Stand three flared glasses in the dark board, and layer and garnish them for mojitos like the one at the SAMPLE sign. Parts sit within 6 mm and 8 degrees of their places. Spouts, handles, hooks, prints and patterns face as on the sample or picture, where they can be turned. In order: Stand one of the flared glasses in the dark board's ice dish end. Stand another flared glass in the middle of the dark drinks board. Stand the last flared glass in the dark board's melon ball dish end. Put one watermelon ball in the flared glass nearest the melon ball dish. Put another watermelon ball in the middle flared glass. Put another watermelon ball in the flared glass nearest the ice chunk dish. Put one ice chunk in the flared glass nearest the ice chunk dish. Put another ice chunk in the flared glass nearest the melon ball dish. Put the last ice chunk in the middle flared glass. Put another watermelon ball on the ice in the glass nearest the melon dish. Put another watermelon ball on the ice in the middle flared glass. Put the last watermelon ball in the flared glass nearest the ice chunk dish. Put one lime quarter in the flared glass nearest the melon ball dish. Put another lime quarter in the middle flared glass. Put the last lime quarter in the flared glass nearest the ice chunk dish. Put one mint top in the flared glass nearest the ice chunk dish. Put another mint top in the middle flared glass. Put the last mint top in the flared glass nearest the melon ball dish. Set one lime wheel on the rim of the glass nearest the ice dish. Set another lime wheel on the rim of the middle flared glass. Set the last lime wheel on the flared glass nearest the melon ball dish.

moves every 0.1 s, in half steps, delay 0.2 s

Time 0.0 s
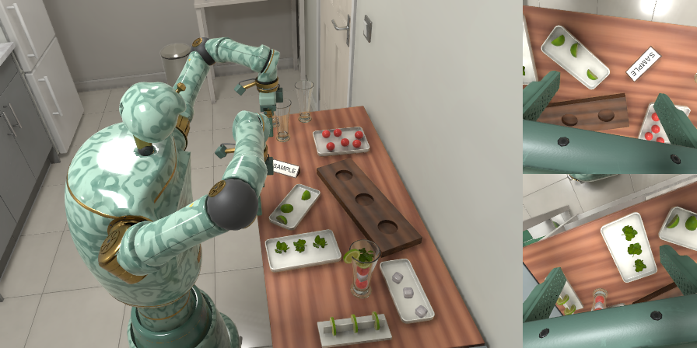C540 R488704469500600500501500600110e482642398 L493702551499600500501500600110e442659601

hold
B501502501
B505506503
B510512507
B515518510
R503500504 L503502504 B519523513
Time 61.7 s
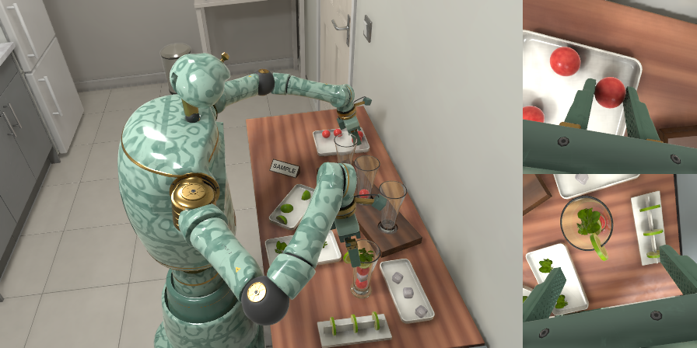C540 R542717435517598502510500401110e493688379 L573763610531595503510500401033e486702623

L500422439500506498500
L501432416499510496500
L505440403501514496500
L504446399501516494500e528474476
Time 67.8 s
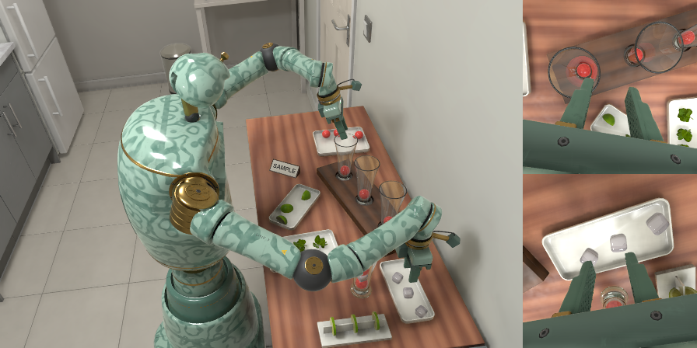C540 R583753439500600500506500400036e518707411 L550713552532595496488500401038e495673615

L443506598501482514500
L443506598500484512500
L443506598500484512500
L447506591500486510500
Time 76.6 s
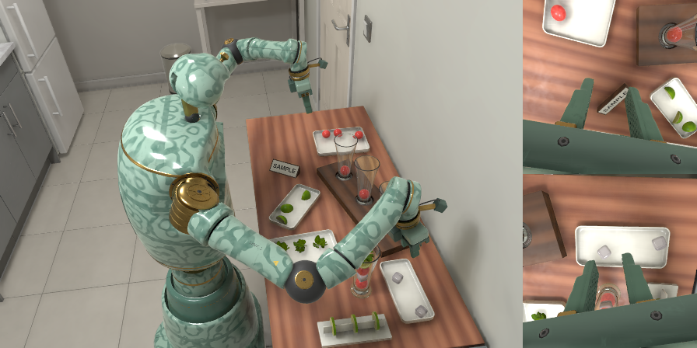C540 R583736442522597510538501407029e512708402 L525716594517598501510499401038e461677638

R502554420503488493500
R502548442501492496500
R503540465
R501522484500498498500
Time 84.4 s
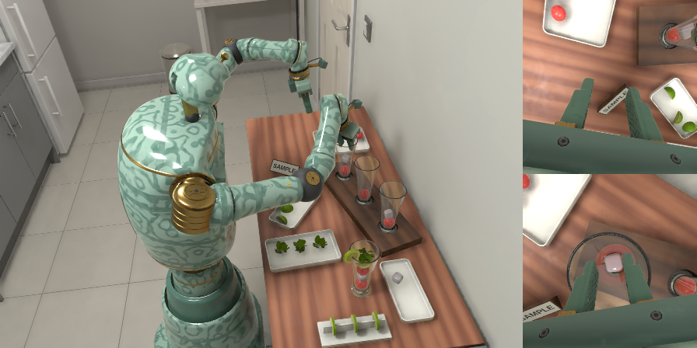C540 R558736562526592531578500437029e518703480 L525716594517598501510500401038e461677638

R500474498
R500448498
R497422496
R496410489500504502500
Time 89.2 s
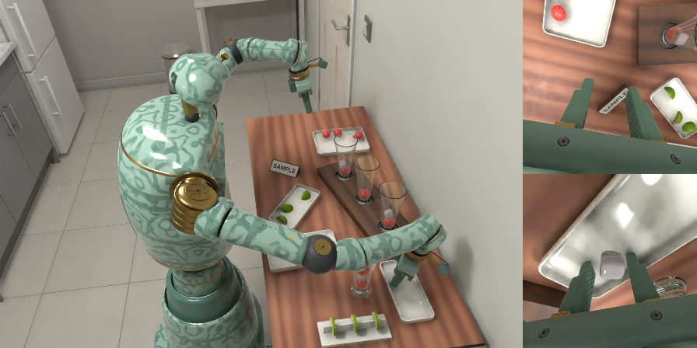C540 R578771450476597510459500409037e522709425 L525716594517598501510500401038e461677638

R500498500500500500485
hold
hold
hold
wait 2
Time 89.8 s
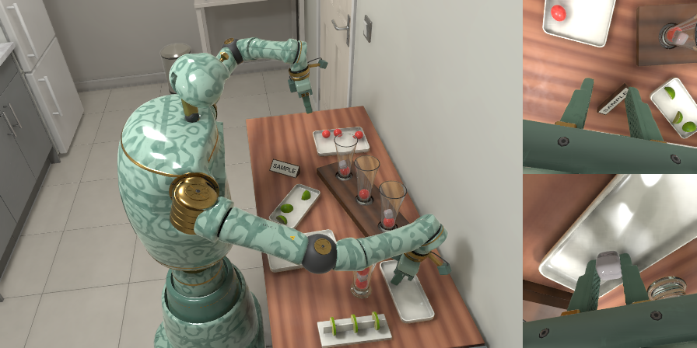C540 R578771450476596510459500409024e522709425 L525716594517598501510500401038e461677638

R498474500
R498446500
R498418498500498498500
R493402504500496498500
R479398519499490496500
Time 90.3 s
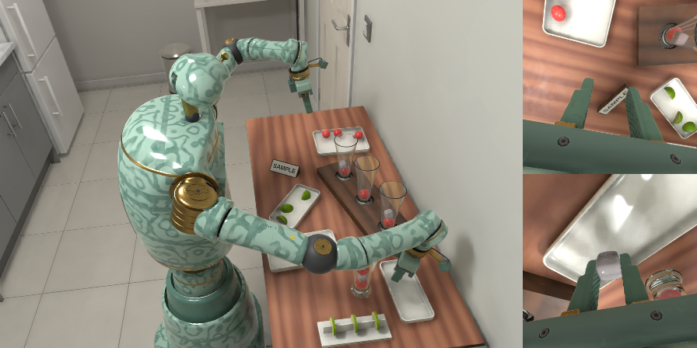C540 R578766450476597510459500409024e522707423 L526716594517598501510500401038e461677638

R465406536497484495500e498450470
R454418552496478493500
R450430565496474491500
R451442580498472488500
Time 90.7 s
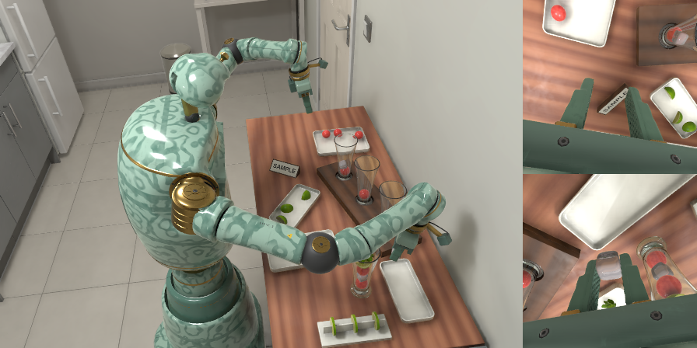C540 R575746454479597508465500406024e522698417 L526716594517598501510500401038e461677638

R455448587498472488500
R460454594498472488500
R467458599498472488500
R474462601500472490500
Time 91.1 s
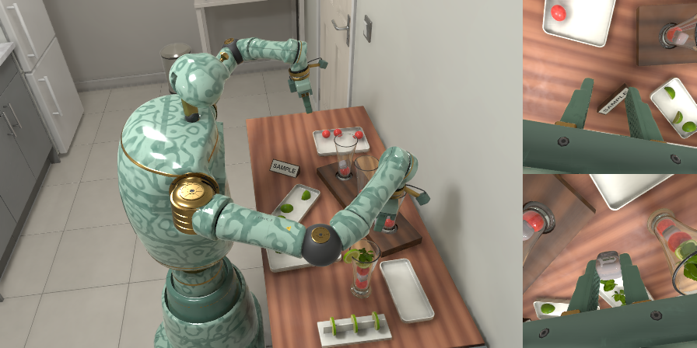C540 R565733469487599502484500401024e523691417 L526716594517598501510500401038e461677638

R483466604501472487500
R491470606501472487500
R500472608501472487500
R510476610503472487500
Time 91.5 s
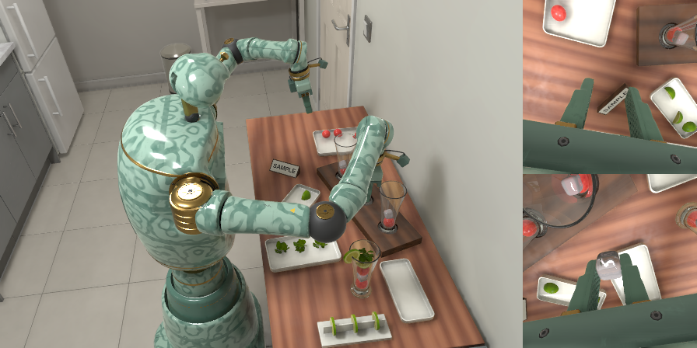C540 R560725491495600500504500400024e527686430 L526716594517598501510500401038e461677638

R519480611503472487500
R528486607503474487500
R533492599506478489500
R530504576504486491500
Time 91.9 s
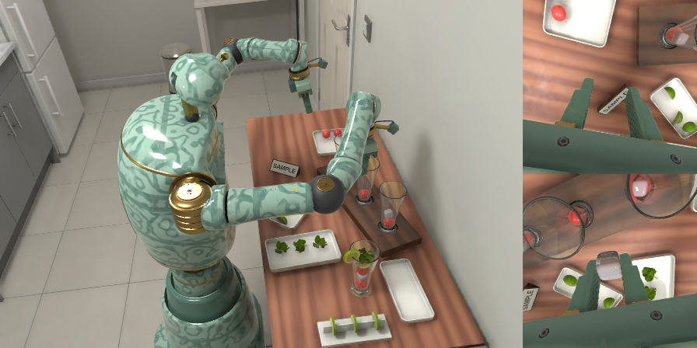C540 R562720514504600501525500403024e528684451 L525716594517598501510500401038e461677638

R524514548503492493500
R515514521
hold
R502500498
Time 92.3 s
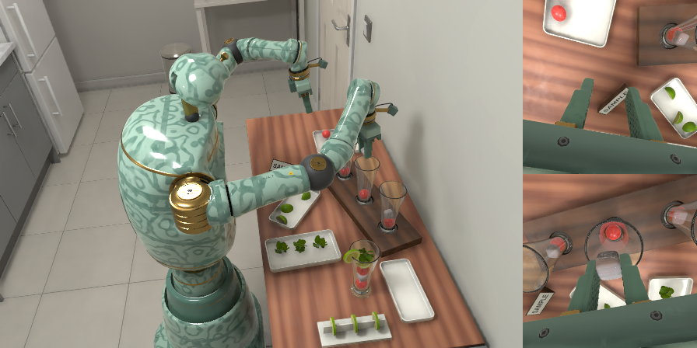C540 R567721530509600503536500407024e524684470 L525716594517598501510500401038e461677638

hold
R502502498
R504518491
R509536482
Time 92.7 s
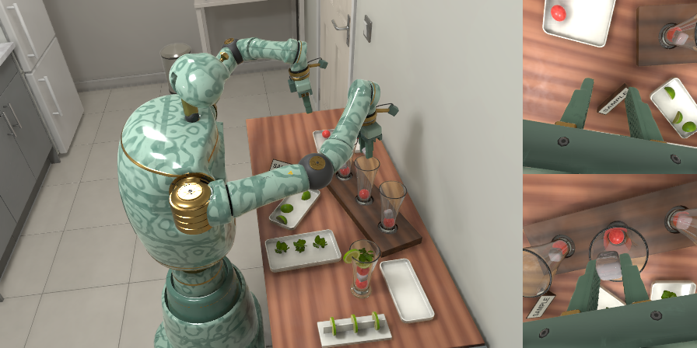C540 R568722531510599504536500407024e523685471 L525716594517598501510500401038e461677638

R507554484
R503564493
R500558500
R498542500
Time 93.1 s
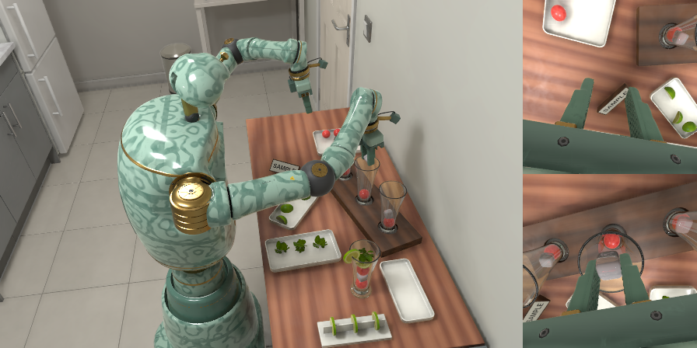C540 R569729528510599504536500407024e524690468 L526716594517598501510500401038e461677638

R498520500
R500506500
hold
hold
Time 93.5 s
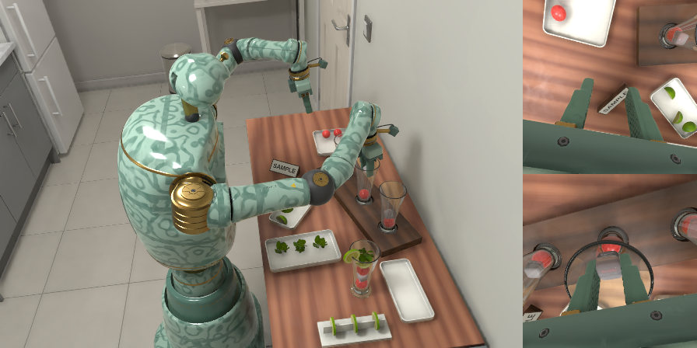C540 R569738528510599504536500407024e524695468 L526716594517598501510500401038e461677638

R498498498500500500505
hold
hold
hold
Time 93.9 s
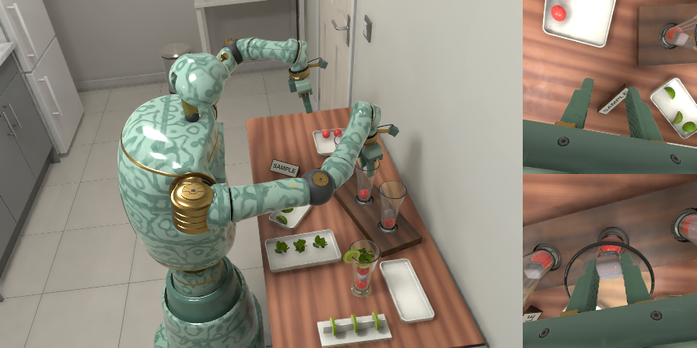C540 R569738529510599504536500407029e524695468 L526716594517598501510500401038e461677638

hold
R500474500 L506510517502500500505
R500444500 L516524540
R498420500 L525538560
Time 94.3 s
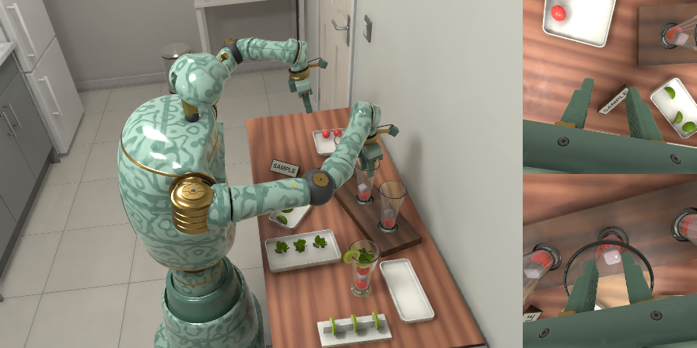C540 R569738528510599504536500407029e524695468 L526716594517598501510500401038e461677638

R497412495 L531546573
R490422469 L535554579500500500500e489516504
R482442440 L536560576
R474462412 L535564570
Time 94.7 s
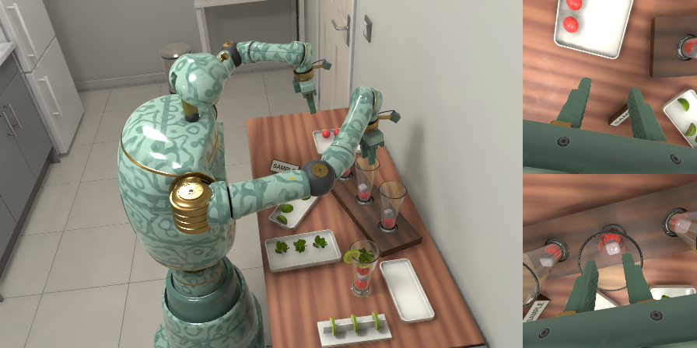C540 R569724528510599504536500407029e524687468 L530723605517599502510500401043e459681639

R468478396500500500500 L532572567
R467490388500500498500 L528580557
R464496387 L523582542
R464500387500500500500 L515568523
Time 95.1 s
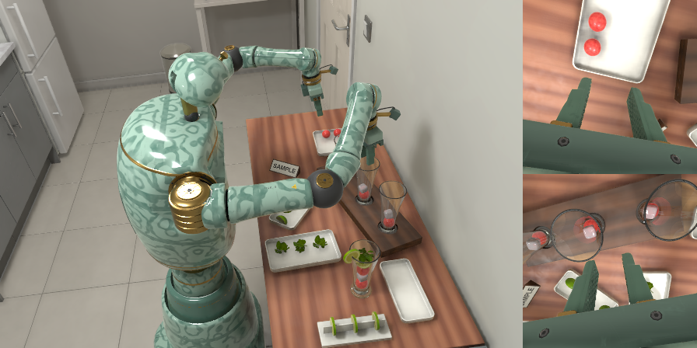C540 R565714512511599505536500407029e528683449 L538737621517599501510500401043e459685639

R464500387 L508550511
R464502387500500500500e469512390 L503528504
R464504387e462514394
R464506387500500500500e452514398
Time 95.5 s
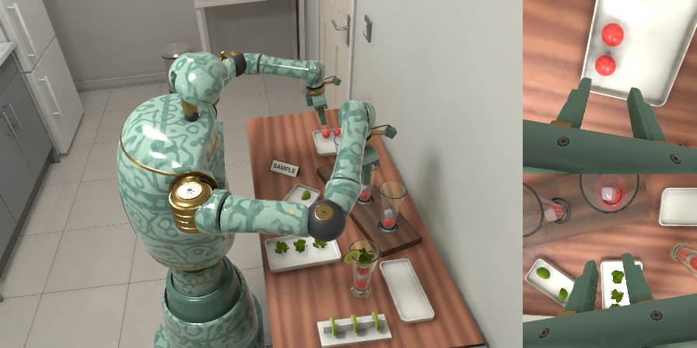C540 R558713489513599505536500407029e525684424 L541751627517599502510500401043e461690639

R466506386
R464506387500502498500 L500498498
R465508389
R468510392500500500500
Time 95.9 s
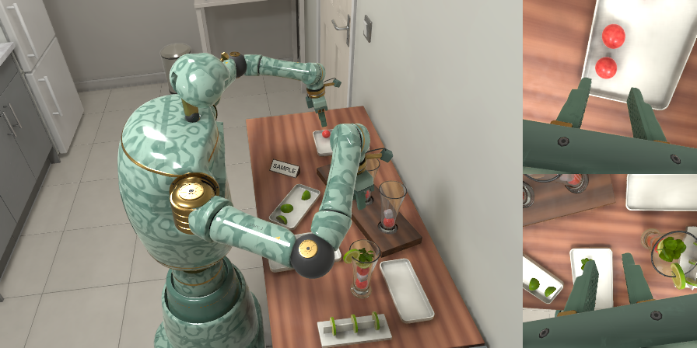C540 R551714466514599506536501407029e516687402 L541752627517598502510500401043e461691639

R468510396500500500500
R474506413
R481504439
R490502469
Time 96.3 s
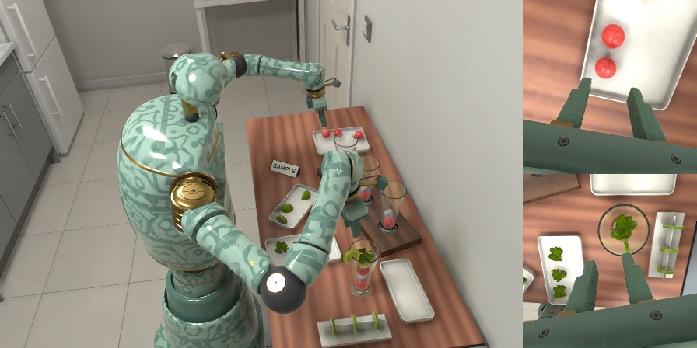C540 R545715443516598507536501407029e500690384 L541753627517598502510500401043e461691639

R496502489
hold
hold
L503520505
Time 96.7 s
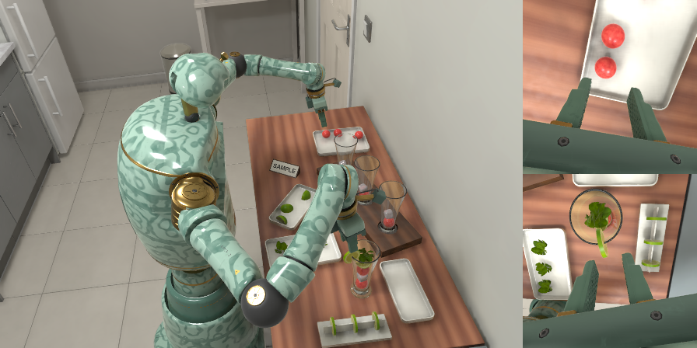C540 R542716435516599506536500407029e493690379 L541753627517598502510500401043e461691639

L509542513
L513562512e517514492
L514568507
L511558502
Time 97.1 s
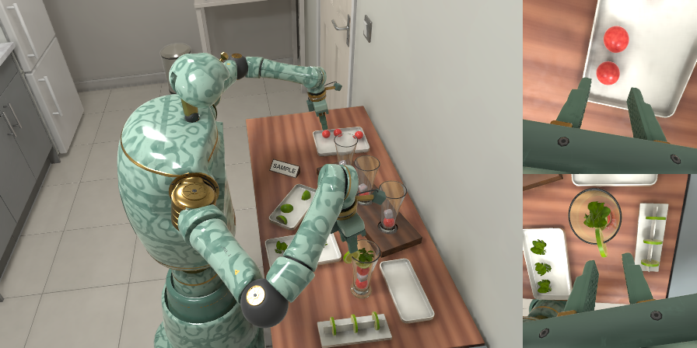C540 R542716435516599506535500407029e493690379 L542758629517599502510500401043e462692638

L506542501
L502520500
hold
L500500500
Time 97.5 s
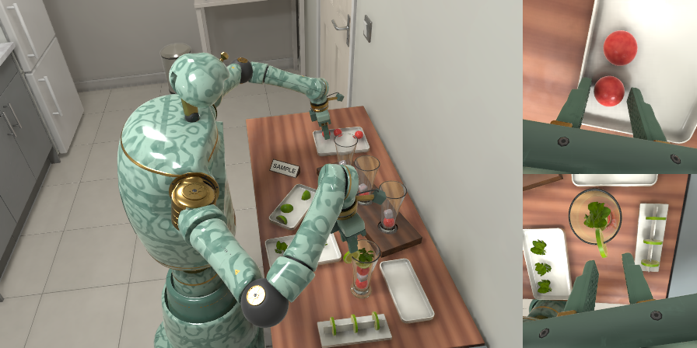C540 R542716435516599506535500406029e493690379 L544770629517599502510500401043e466696636

hold
L500498500500500500488
hold
hold
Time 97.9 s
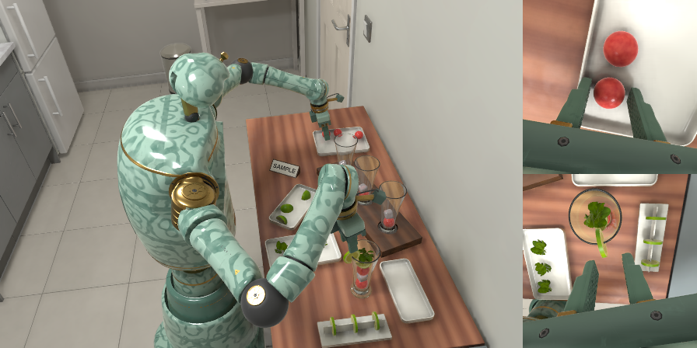C540 R542716435516599506535500406029e493690379 L545770629517598502510500401040e466696636

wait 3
L498476500
L498450500
L500424500
L499410494
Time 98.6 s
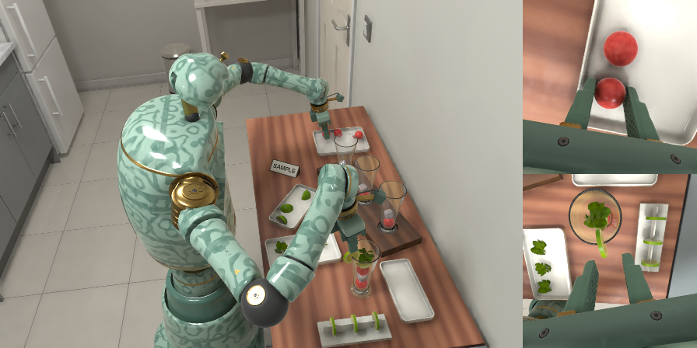C540 R542716435516599506535500406029e493690379 L545768629517599502510500401033e466696636

L503406475
L506412452
L508422431500500500500
L510430418e528470488
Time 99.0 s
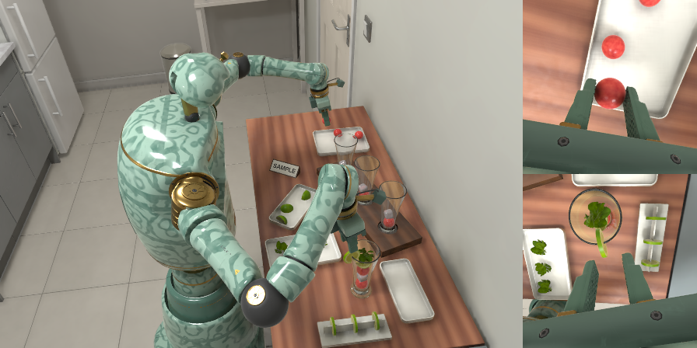C540 R542716435516599506535500406029e493690379 L545751628518598502511500401033e464690638

L510436412500500498500e532468485
L512440410
L512446408
L513448405
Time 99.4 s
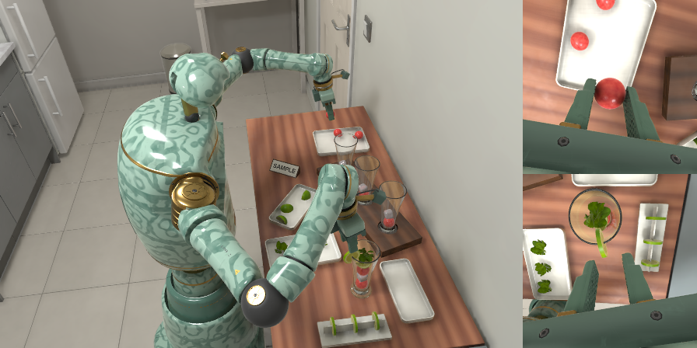C540 R542716435516599506535500406029e493690379 L547736611519598502511500401033e469684635

L513452405500500498500
L513454403
L512458401
L512462400
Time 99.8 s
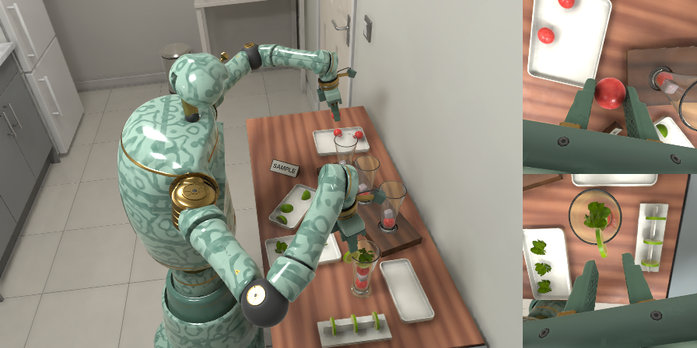C540 R542716435516599506535500406029e493690379 L551725592519598502511500401033e479678629

L512476401500500498500e547470450
L512492412e543478450
L508520439e530500467
L503544467e519522484
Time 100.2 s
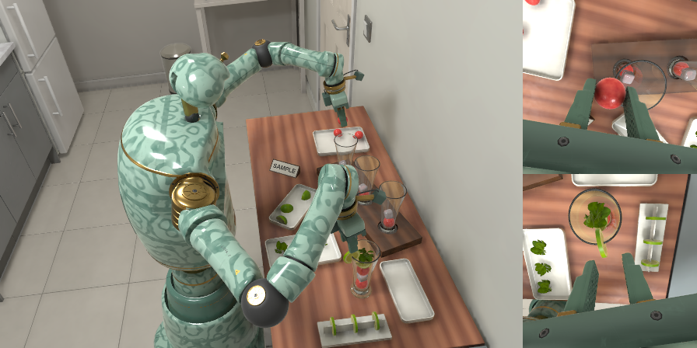C540 R542716435516599506535500406029e493690379 L554718571520598503511501401033e490672619

L500554488e508530498
L500552498e503528504
L500546500
L500538500
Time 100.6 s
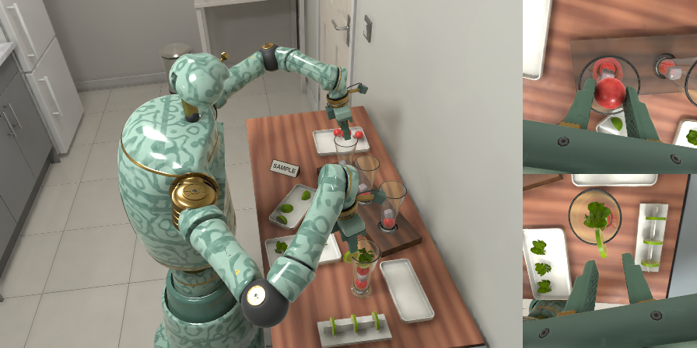C540 R542716435516599506535500407029e493690379 L555725562520598503511501401033e495674614

L498522500
hold
hold
L500498500
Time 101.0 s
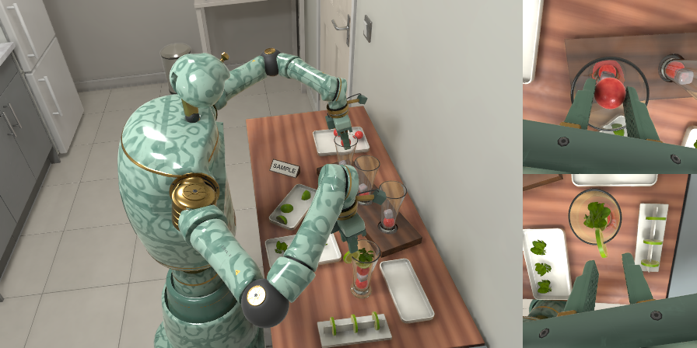C540 R542716435516599506535500406029e493690379 L555733562520598503511500401033e496679615

L500498500500500500504
hold
hold
hold
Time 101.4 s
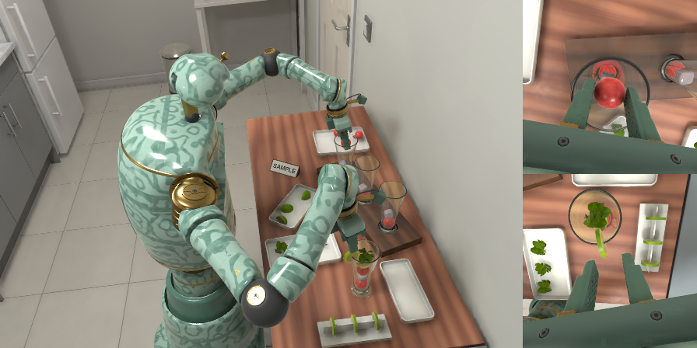C540 R542716435516599506535500406029e493690379 L555733562520598503511500401037e496679615

hold
L498474500
L498446502
L499430506
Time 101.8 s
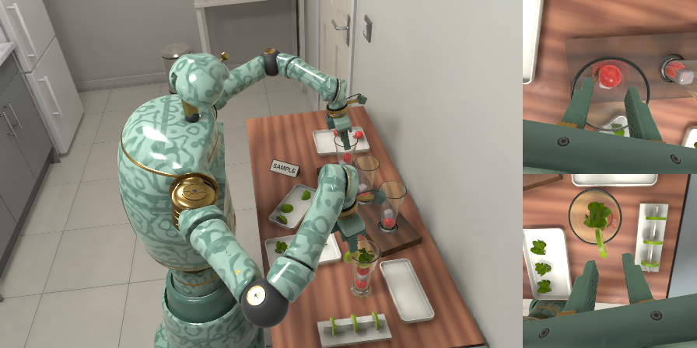C540 R542716435516599506535500406029e493690379 L555733562520598503511500401037e496679615

L501434514500500498500
L509460545499500496500
L515492574501500494500
L520520596500500492500
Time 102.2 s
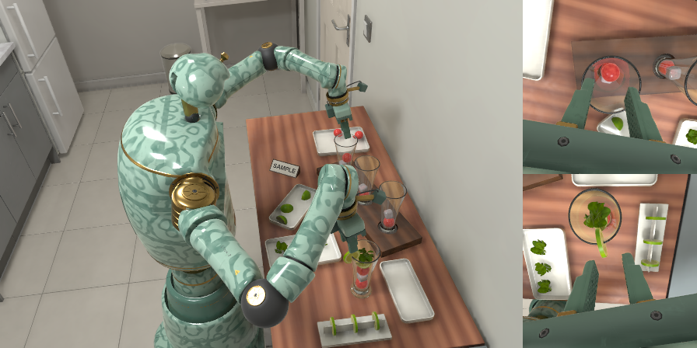C540 R542716435516599506535500406029e493690379 L555721564521598502511500401037e494672615

L521536602502500489500
L523544603501500487500
L523550601501500487500
L521554600502500489500e458534533
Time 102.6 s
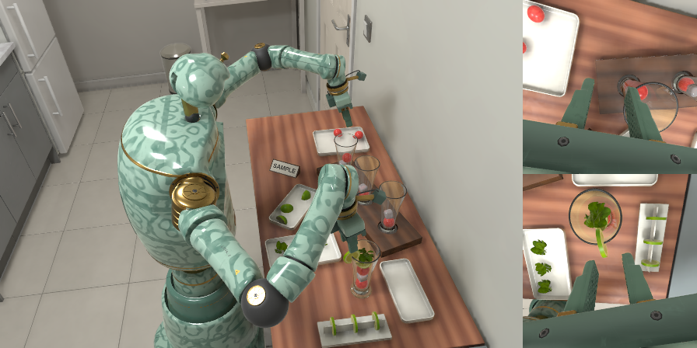C540 R542716435516599506535500407029e493690379 L559723582527596503511500401037e487678624

L520556598501500487500
L522556596501500487500
L523560593501500487500
L522564589501500487500
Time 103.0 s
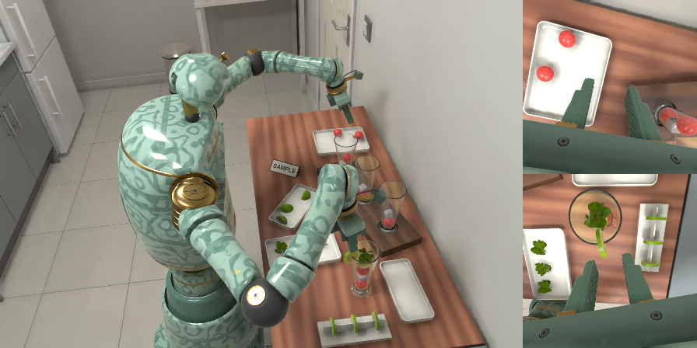C540 R542716435516599506535500407029e493690379 L563734603534594503510500401037e479686630

L521566581502500489500
L518556560502500491500
L513544534
L509524513
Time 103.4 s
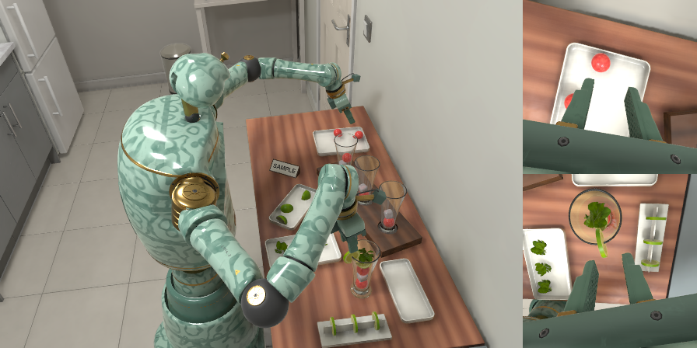C540 R542716435516599506535500407029e493690379 L568748622541591504510500401037e474693633

L503508504
hold
hold
L508518490500500500506
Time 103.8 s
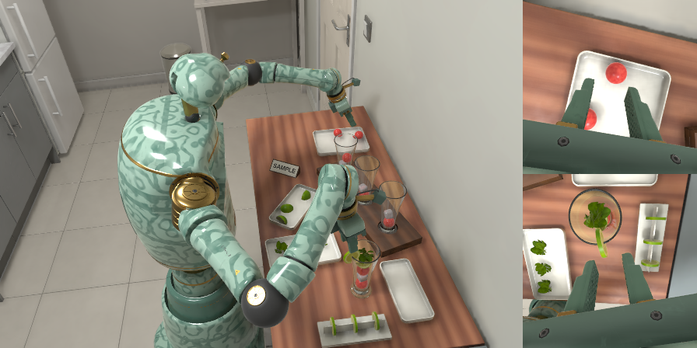C540 R542716435516599506535500406029e493690379 L570754627543590505510500401037e475696632

L517538484
L526556487
L531562494e535526470
L526554499e531520473
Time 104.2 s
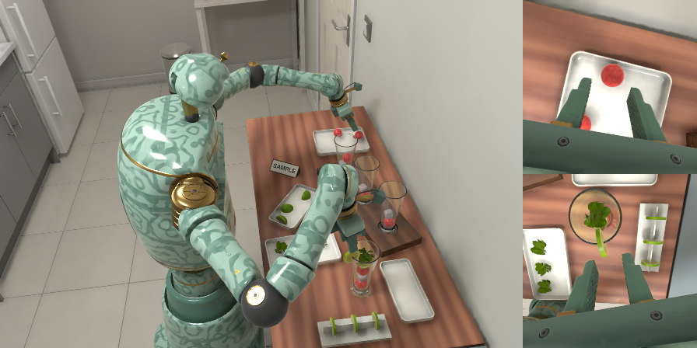C540 R542716435516599506535500406029e493690379 L572759625543590505510500401043e477698631

L518538500
L508520500
hold
hold
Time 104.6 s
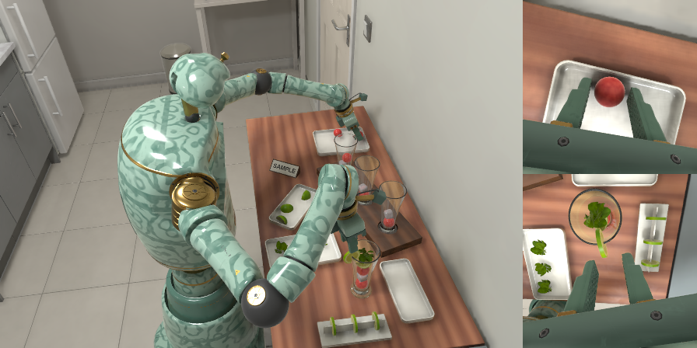C540 R542716435516599506535500407029e493690379 L577770625543590505510500401043e483702625

hold
L498498500500500500488
hold
hold
L500498500
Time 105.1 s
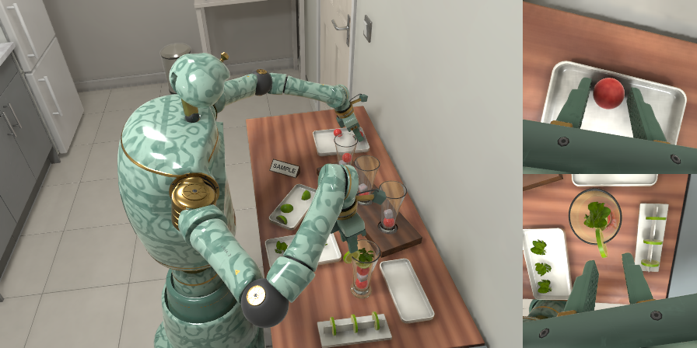C540 R542716435516599506535500407029e493690379 L577770625543590505510500401034e483703625

hold
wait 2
L500474500
L500448500
L498424500
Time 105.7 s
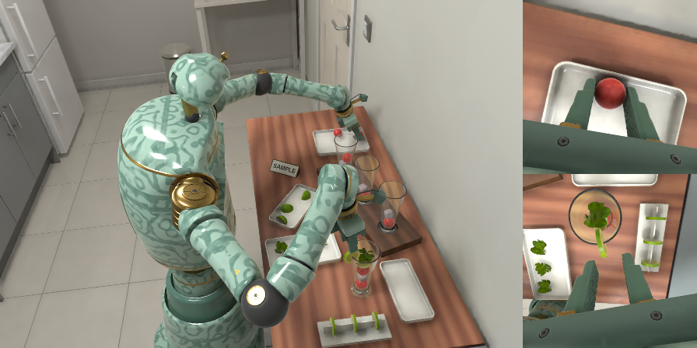C540 R542716435516599506535500406029e493690379 L577770625543590505510500401033e483703625

L497414495
L494412473
L493420446499500504500
L491432424499500506500
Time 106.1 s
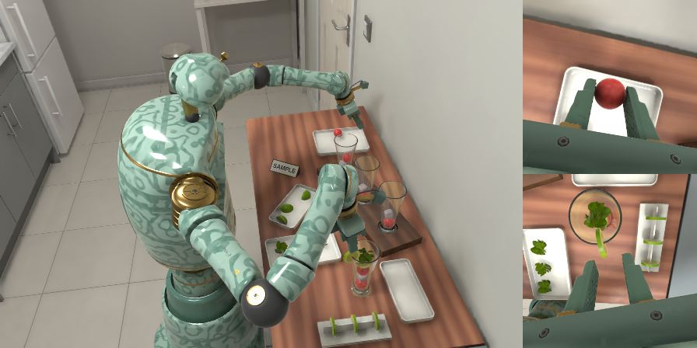C540 R542716435516599506535500406029e493690379 L577754624543590505510500401033e482697627

L490440410500500508500e521464485
L488448404500500508500e527464480
L488450402498500509500e532466475
L488456400498500509500
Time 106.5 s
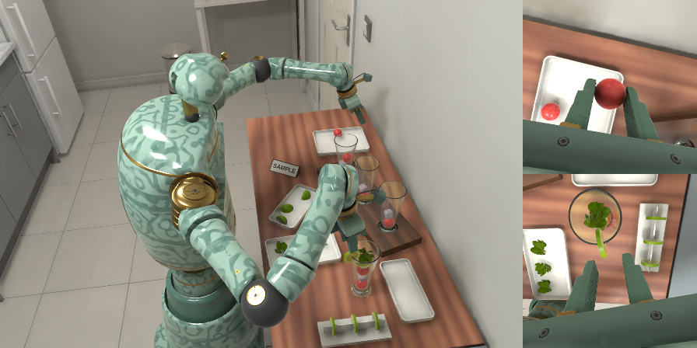C540 R542716435516599506535500406029e493690379 L576740608540592505510500401033e484690627

L487456398498500509500
L487458398500500508500
L487460398500500508500
L487464397500500508500
